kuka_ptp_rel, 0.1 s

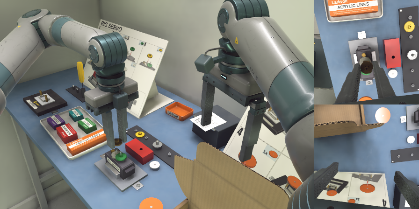R joints 99 3 -72 79 -85 110 -102, 595 73 200, 0 0 -100, 0 100 0, 128. L joints 109 61 -94 137 105 -92 2, 410 284 104, 0 0 -100, 96 27 0, 28. Torso joints 555. Base. Camera 242 -302 583, 38 76 -52, 90 -45 0

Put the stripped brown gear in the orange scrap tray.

L: PTP_REL {A1 -0.03, A2 -0.42, A3 -0.10, A4 -3.40, A5 -0.72, A6 -1.36, A7 -2.98}
L: GRIP(0.0)
